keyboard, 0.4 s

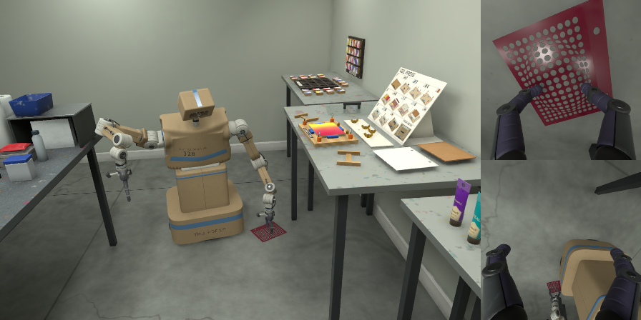R -664 874 1672, -3 99 13, -34 -14 93, 126, tips 0 -87 138, 0 87 138. L 116 1385 1989, -1 100 3, -23 -3 97, 63, tips 0 41 146, 0 -38 146. Base. Camera 1412, -2 40 92, 100 6 0

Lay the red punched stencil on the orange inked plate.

L> a15 f4 w36 i3 j1
